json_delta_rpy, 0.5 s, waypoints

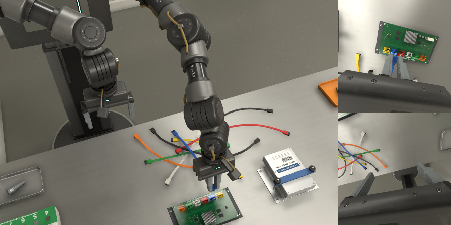R 522 90 239, 0 0 -100, 0 -100 0, 110. L 736 338 80, 21 0 -98, 6 -100 1, 13. Camera 1162 69 1047, -59 18 -78, 29 96 0

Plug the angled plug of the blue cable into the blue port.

{"right": {"position": {"x": -0.3, "y": 0.0, "z": 0.1}}, "left": {"position": {"x": 6.3, "y": 1.3, "z": -23.2}, "rotation": {"roll": 0.1, "pitch": -0.3, "yaw": -0.1}, "grip": 0.00}}
